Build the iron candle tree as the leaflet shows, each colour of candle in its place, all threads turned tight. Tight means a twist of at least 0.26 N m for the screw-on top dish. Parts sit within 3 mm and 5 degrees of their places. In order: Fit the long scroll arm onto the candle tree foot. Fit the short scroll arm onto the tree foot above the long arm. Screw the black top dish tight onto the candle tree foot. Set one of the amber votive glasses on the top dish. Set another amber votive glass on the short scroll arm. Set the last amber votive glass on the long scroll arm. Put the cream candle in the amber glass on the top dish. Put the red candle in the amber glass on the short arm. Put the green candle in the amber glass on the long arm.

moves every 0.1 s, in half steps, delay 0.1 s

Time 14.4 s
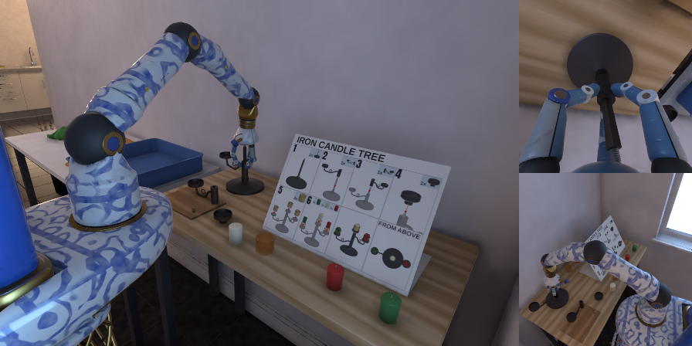C522 R489604533494599511443487581018t500482645i515509647m486508647e450501471

Rt501525486i465477467m535479468
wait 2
Rt500513494i480487487m520488487
R498502501t500501500i499500500m501500500
Rt500499500i501500500m499500500
Rt500499500i501501500m499501500
R500500500500502500500t500499499i501501499m499501499
R500496500t500498499i502501499m499501499
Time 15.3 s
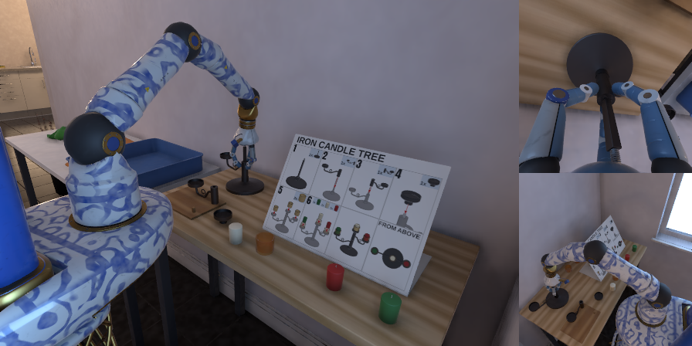C522 R489604533494599512443487581023t500480646i516510647m484509647e450501470

R500480500500500500500t500491500i509505499m491506499
R500460500t500494501i504502500m495503500
R499428498t500491501i507503500m492504500
R499402498t500493500i507503500m493504500
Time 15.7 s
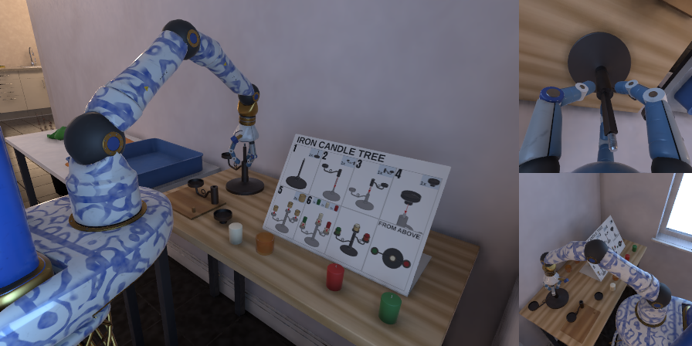C522 R489600533494599511444487582036t500473646i522513646m478513646e449498469

R496394493498498501500t500495500m494503500
R491404487497494499500
R482432476496494498500
R472462461496492498500
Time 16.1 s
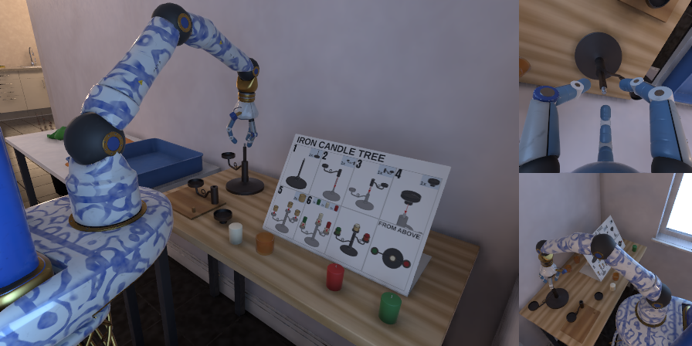C522 R488579531494599511442488581049t500467646i528516646m472516646e446490463

R463498446494490499500
R455532434493488497500
R450562425492486495500
R445580419492486495500
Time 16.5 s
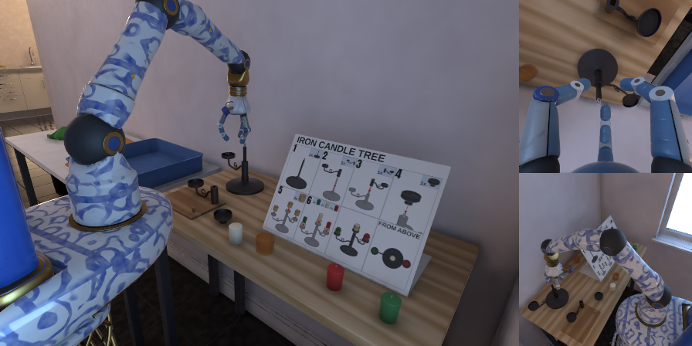C522 R481577521496600508437491577050t500467646i529516646m472516647e440481456

R445590419491484494500
R449590424491484494500e478494500
R456578436493488497500
R464564447494494499500
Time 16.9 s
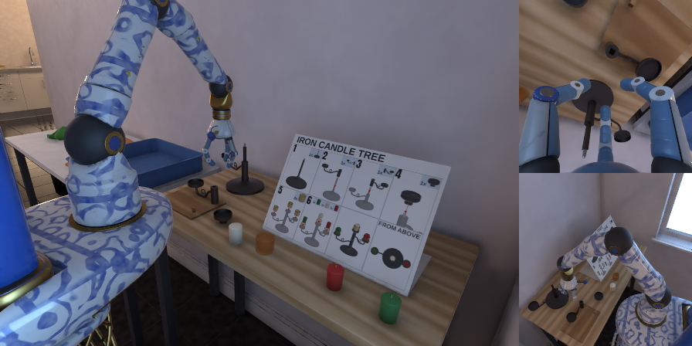C522 R469594504499600502428498570050t500467646i529516646m472516647e436478453

R477542465
R487526480499498498500
hold
R498506497
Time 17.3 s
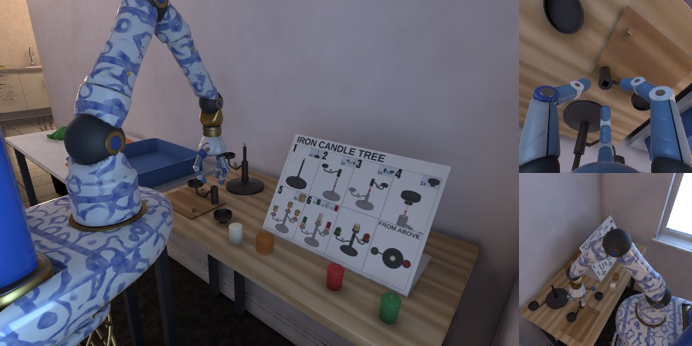C522 R464604496500600500426500567050t500467646i529516646m472516647e435479454

hold
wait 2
R500508500t500504500i496498500m504498500
R500516500
R500520500m504498500
